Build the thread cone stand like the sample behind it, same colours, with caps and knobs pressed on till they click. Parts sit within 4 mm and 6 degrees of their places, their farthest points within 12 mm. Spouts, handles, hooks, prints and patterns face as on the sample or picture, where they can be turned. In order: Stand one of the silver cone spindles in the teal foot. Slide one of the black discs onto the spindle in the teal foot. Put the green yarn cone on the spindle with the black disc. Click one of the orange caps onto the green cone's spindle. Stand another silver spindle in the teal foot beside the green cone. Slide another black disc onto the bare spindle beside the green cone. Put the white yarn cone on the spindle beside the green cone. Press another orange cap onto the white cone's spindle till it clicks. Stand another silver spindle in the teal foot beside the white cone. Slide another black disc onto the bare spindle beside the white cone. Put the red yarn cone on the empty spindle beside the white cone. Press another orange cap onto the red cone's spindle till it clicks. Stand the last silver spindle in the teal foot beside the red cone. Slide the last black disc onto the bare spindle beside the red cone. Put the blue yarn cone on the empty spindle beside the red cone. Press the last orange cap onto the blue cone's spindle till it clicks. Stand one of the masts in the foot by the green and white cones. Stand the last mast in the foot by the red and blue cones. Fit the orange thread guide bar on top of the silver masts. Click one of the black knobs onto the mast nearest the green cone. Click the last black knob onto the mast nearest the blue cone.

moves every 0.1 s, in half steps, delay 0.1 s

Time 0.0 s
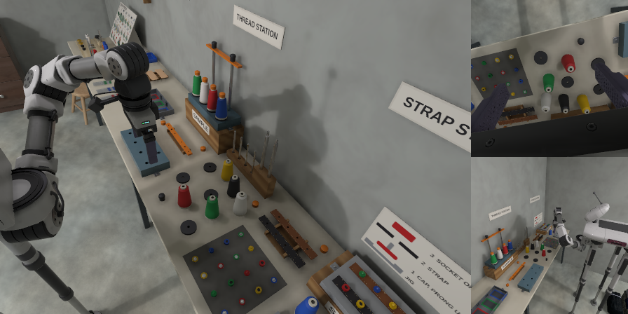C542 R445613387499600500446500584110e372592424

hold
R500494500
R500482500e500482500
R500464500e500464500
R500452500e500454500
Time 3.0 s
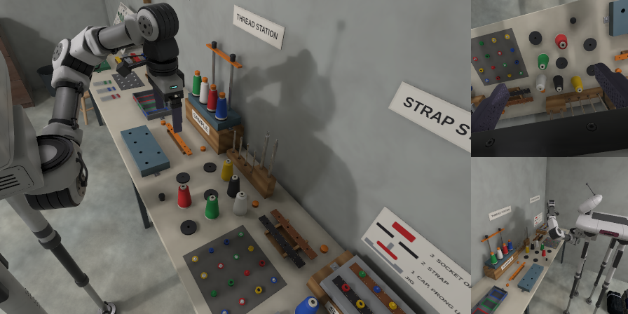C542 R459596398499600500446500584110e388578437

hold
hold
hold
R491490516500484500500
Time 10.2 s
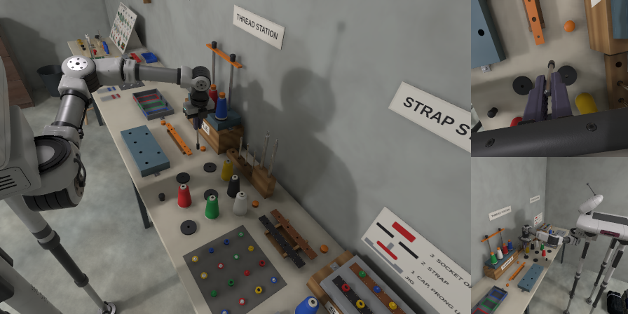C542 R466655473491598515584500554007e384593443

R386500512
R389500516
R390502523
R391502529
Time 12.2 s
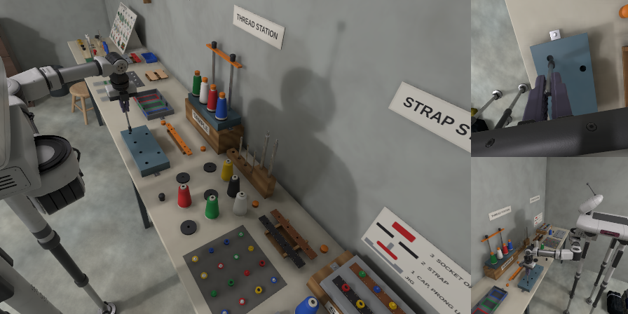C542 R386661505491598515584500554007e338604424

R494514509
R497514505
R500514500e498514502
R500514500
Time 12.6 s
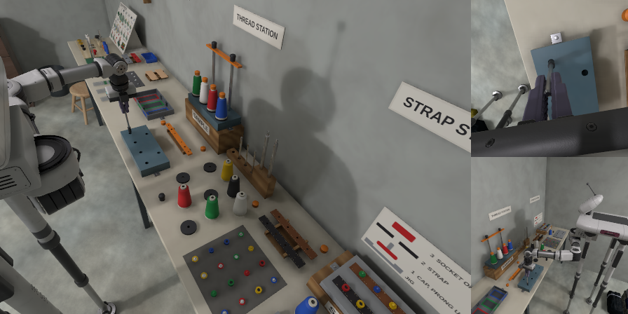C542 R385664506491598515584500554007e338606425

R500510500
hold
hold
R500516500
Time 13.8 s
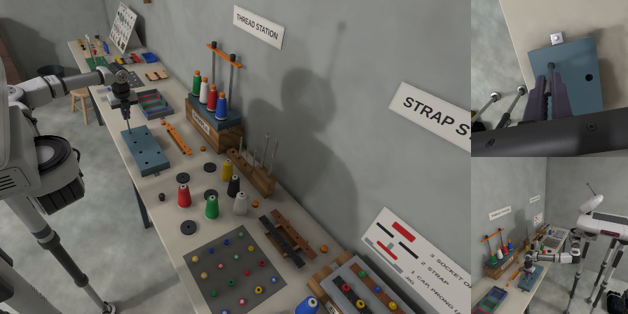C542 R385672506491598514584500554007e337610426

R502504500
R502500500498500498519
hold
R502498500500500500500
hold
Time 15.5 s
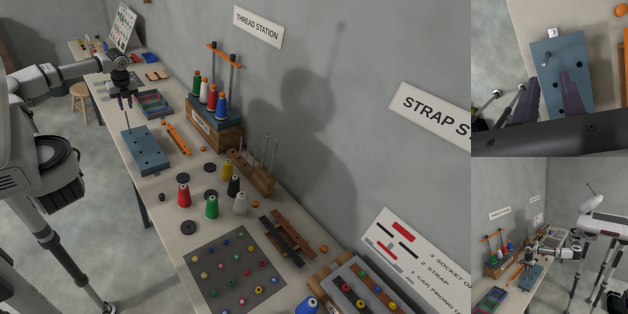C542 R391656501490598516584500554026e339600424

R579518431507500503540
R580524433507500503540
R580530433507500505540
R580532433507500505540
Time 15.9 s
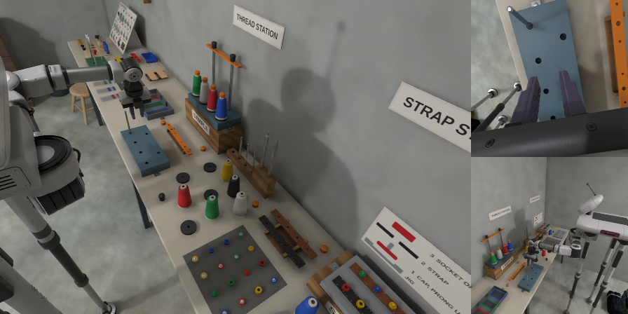C542 R408660487487597521584500554036e342598426

R580536433507500503533e538504530
R578538435507500503500e545508535
R576542438507500505500e554508539
R574546438507500505500
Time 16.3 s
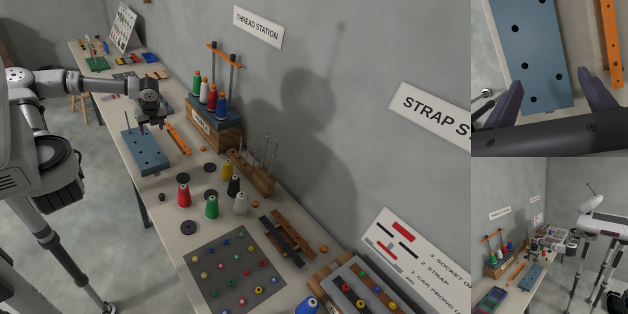C542 R423667475484595526584500555076e348599431

R574550436507500505500
R572552436507500503500
R571556441507500503500
R567560443507500503500
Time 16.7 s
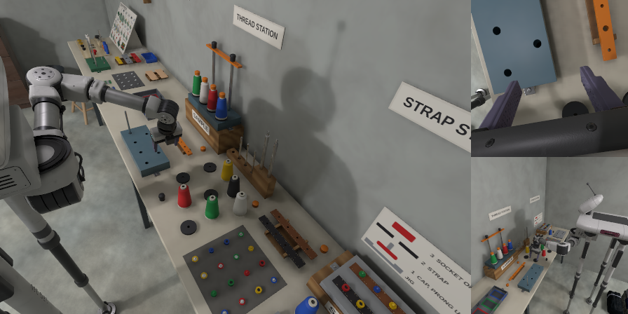C542 R438677462480593531584500555076e363601440

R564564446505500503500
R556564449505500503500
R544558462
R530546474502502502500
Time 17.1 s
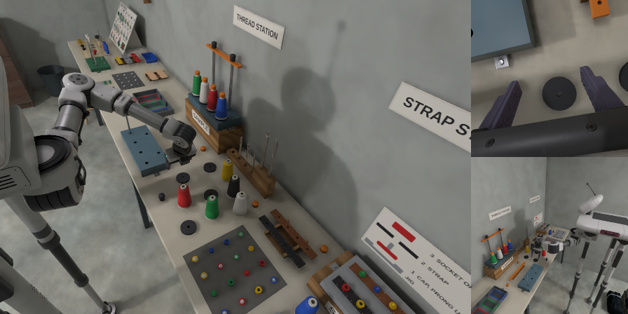C542 R453692450477591535584500555076e385610448

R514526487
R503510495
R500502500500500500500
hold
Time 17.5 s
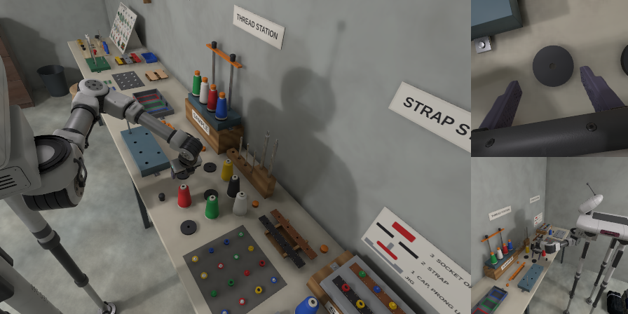C542 R456697448477590536584500554076e388613449

hold
R497494509
R495488517
R491492530
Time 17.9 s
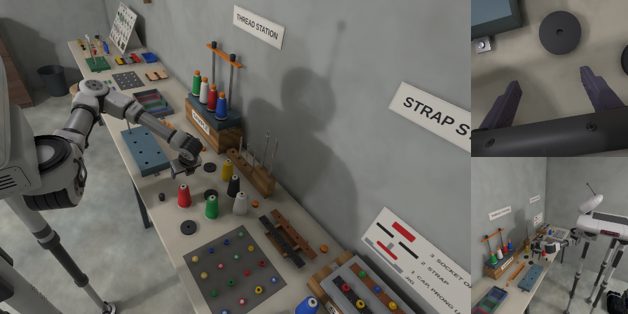C542 R455696449477590536584500554076e387612448

R490502536
R491510532
R494512523
hold
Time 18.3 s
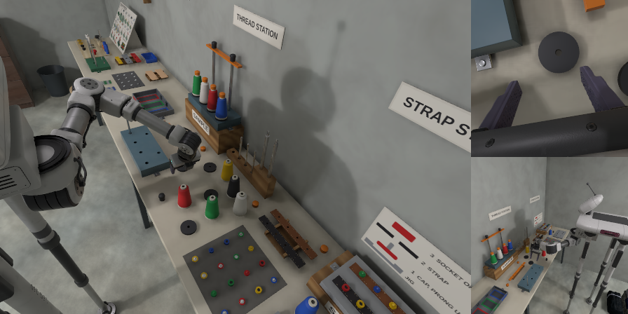C542 R453696456477590536584500554076e384612448

R499502504
R500500500
hold
R500500500500498500500
R497494509500490500500
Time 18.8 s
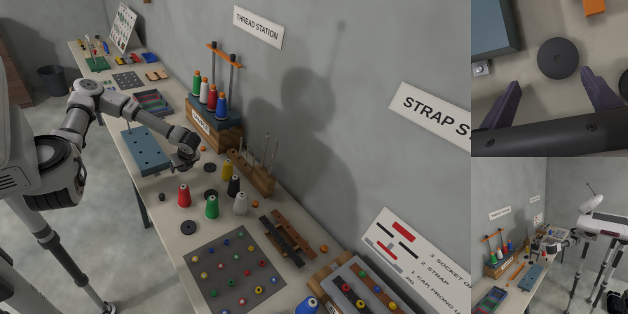C542 R453697457477590536584500554076e384612448

R497488519500482500500
R495492529500476500500
R493500532500472500500
R493508532500474500500
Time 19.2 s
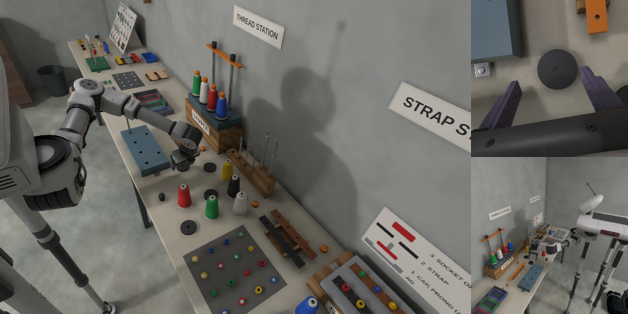C542 R452696462471590532574500568076e385613448

R496510525500480500500
R499506514500488500500
R499502504
hold
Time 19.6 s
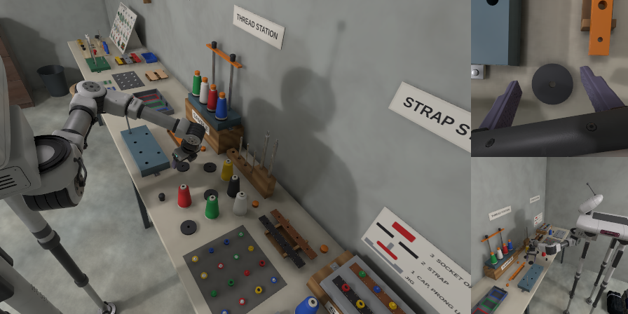C542 R452697465468590528567500575076e386614448

hold
R502510500
R502520500
R502522498
R500518498
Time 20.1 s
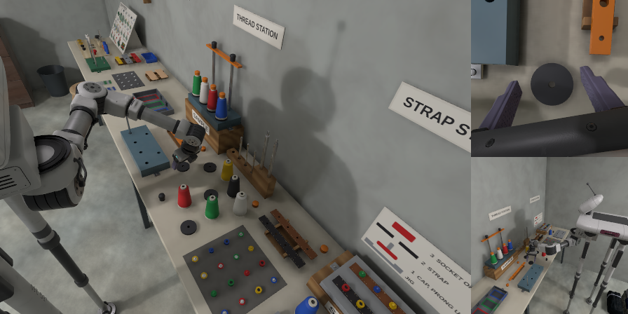C542 R452700465468590528567500575076e386616449

R500510500
hold
hold
hold
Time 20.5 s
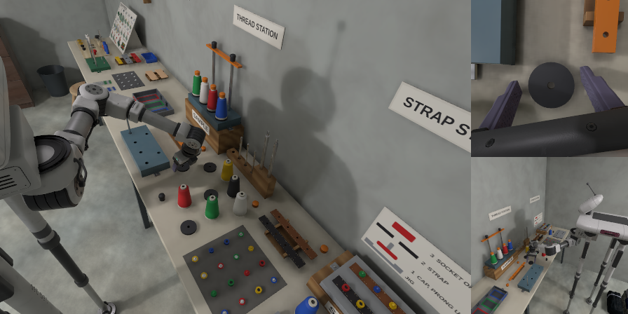C542 R452701465468590529567500574076e386617449

R500500500500500500466
hold
hold
hold
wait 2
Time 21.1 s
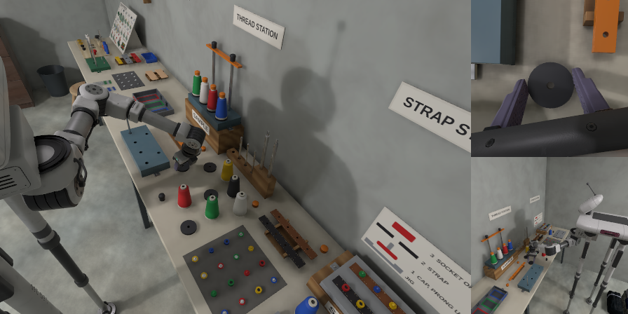C542 R452701465468590529567500574056e386617449

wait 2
R496472503500502500500
R489444506
R473422517500504500500
R454416528500508502500
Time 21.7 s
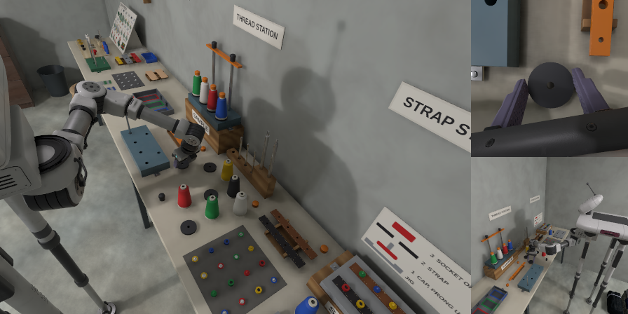C542 R451696466469590529567500574056e385613448

R440416537500510502500
R430422541500508500500
R424430544500508500500
R421438547500510500500
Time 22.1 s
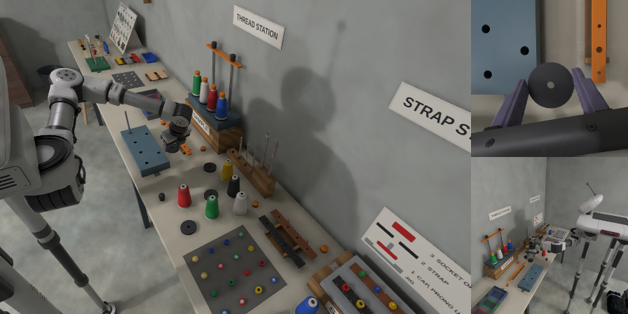C542 R437677473471590531572500569056e367599441

R419442549500512500500e423474457
R415446550500510500500e427480456
R414452552500510502500
R412456552502510502500
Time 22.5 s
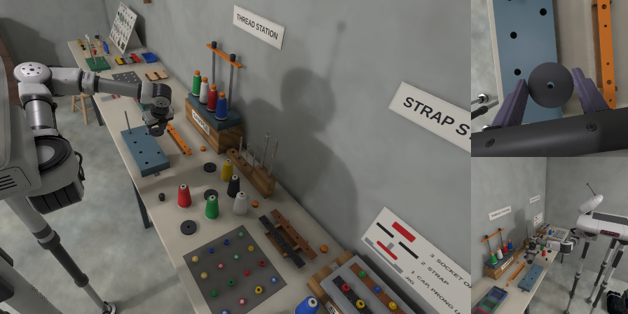C542 R420665483473591533577500563056e351594432

R410460553502510500500
R410466553500510500500
R415472550500508500500
R424480544500506500500
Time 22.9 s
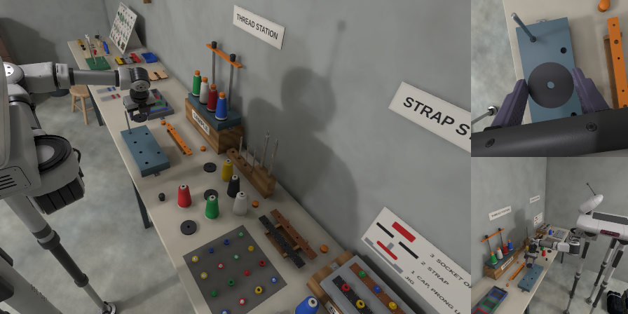C542 R403658493475590535582500558056e342593424

R441494533500504502500
R459504523500504502500
R480506512
hold
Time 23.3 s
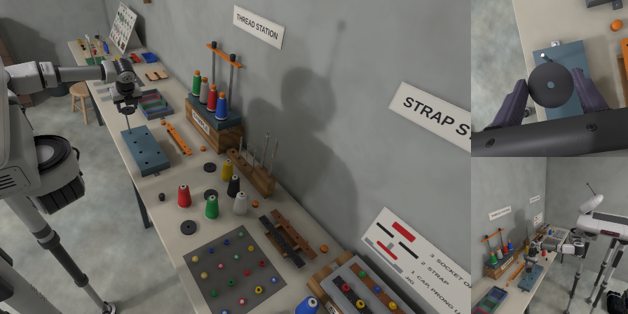C542 R390656500476590536584500554056e337594419

hold
R502500500
R499502504
R487506521
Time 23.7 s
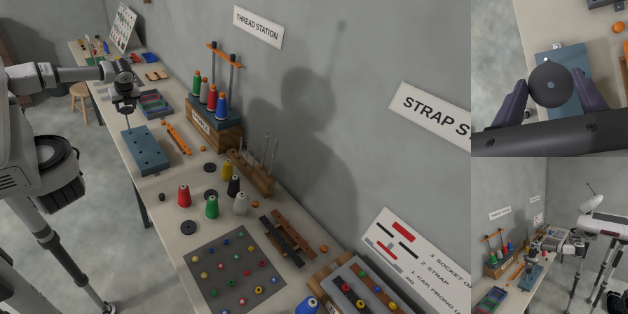C542 R389656500476590536584500554056e337594420

R474510535
R474518535
R482524526
R492526514
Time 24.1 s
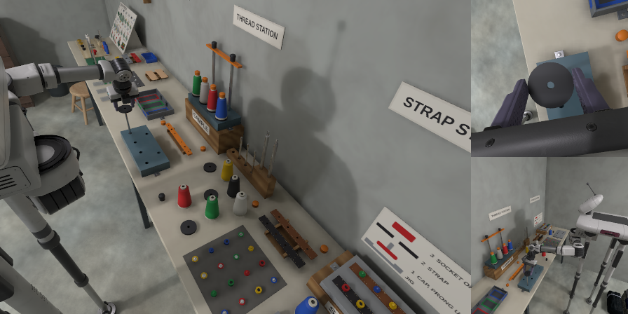C542 R385658506477590536584500554056e337596421

R497526505
R500538500
R502554498
R502572500
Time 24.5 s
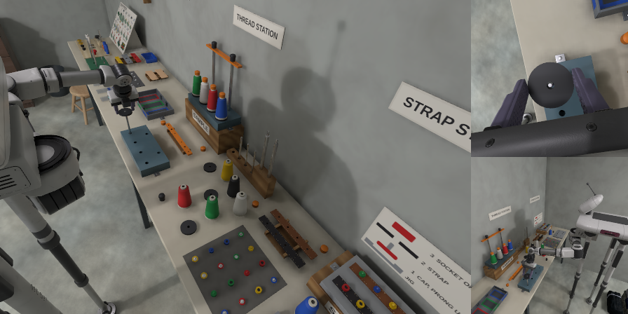C542 R384666508476590536584500554056e337601422

R502582500
R502586500
R502582498
R502566498
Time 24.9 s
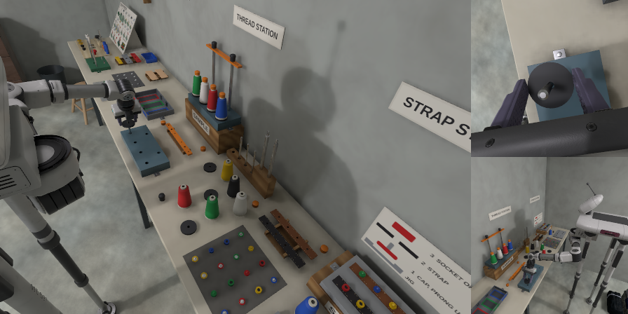C542 R384683508476590536584501555056e337610425

R502548500
R502526500
hold
hold
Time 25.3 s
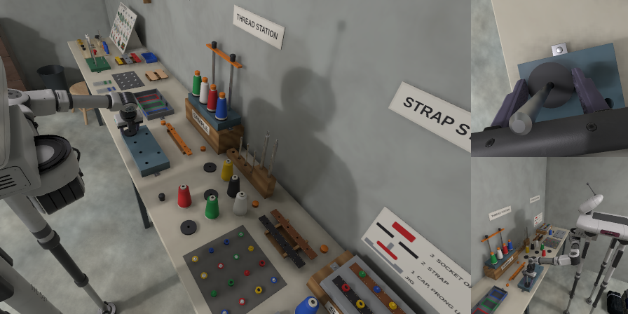C542 R384691508476590536584501555056e337613426

R502504500500500498514
hold
hold
R502502500
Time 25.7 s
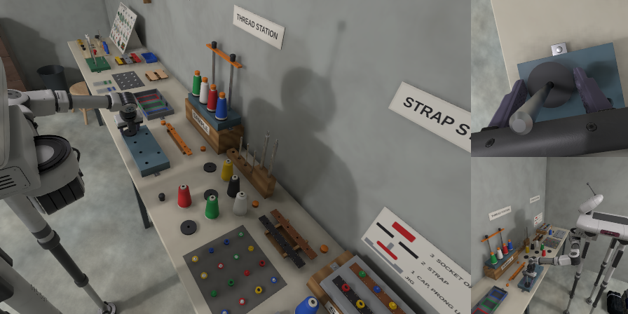C542 R384692508476590536584500555070e337614426

hold
hold
hold
hold
R500472500
